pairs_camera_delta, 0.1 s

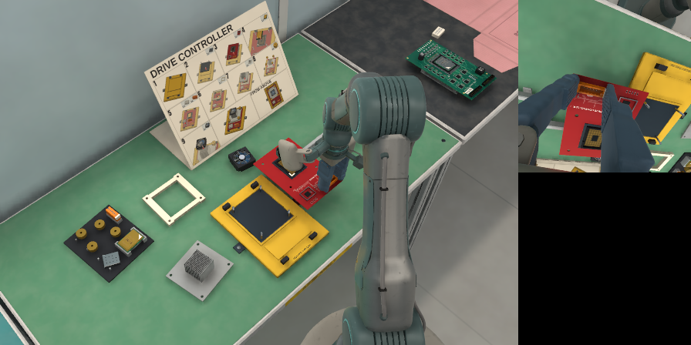R 168 31 1484, -6 65 76, -72 50 -48, 42. Base. Camera 1273, 1 -60 -80

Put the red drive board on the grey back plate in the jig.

position x=-25 y=+33 z=-27 rotation rx=-0.1 ry=-0.5 rz=+0.3 grip=-9 | base forward=+0 left=+0 turn_left=+0.0
